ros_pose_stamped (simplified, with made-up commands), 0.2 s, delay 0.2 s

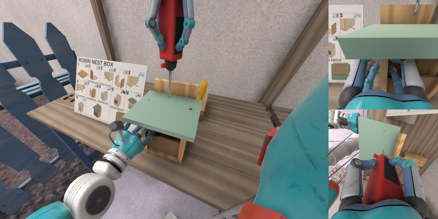R 340 -259 1214, -1 0 -100, -11 -99 0, 35, tips 0 -25 122, 26 0 122, 0 24 122, -23 0 122. L 379 -186 989, 44 -90 0, -63 -31 71, 17, tips 0 15 122, 15 0 123, 0 -15 123, -16 0 123. Base. Head -42 38. Camera 140 -57 1249, 59 -53 -62, -67 -74 0
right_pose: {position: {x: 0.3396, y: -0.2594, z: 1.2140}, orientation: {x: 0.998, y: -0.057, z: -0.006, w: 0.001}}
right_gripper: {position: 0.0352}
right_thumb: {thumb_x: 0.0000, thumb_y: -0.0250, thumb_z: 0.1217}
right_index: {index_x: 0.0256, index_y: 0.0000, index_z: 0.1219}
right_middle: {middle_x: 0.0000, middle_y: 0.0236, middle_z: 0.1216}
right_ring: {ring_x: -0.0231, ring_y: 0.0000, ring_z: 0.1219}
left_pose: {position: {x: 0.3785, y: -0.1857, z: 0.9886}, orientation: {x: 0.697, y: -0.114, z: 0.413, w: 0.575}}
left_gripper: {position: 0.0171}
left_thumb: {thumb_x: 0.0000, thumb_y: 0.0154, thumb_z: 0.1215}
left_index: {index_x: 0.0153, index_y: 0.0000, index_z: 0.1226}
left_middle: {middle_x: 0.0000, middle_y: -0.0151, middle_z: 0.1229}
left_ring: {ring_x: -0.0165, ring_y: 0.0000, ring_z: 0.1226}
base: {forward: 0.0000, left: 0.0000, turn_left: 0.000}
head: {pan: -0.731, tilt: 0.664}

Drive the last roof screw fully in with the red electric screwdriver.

right_pose: {position: {x: 0.2938, y: -0.2954, z: 1.2051}, orientation: {x: 0.996, y: -0.094, z: -0.011, w: 0.002}}
right_gripper: {position: 0.0206}
right_thumb: {thumb_x: 0.0000, thumb_y: 0.0131, thumb_z: 0.0917}
right_index: {index_x: -0.0235, index_y: 0.0000, index_z: 0.0729}
right_middle: {middle_x: 0.0000, middle_y: -0.0242, middle_z: 0.0726}
right_ring: {ring_x: 0.0237, ring_y: 0.0000, ring_z: 0.0731}
left_pose: {position: {x: 0.3895, y: -0.1969, z: 0.9884}, orientation: {x: 0.696, y: -0.116, z: 0.412, w: 0.576}}
left_gripper: {position: 0.0015}
left_thumb: {thumb_x: -0.0010, thumb_y: -0.0196, thumb_z: 0.0915}
left_index: {index_x: -0.0287, index_y: 0.0000, index_z: 0.0637}
left_middle: {middle_x: -0.0010, middle_y: 0.0289, middle_z: 0.0609}
left_ring: {ring_x: 0.0306, ring_y: 0.0000, ring_z: 0.0695}
base: {forward: 0.0002, left: 0.0000, turn_left: 0.000}
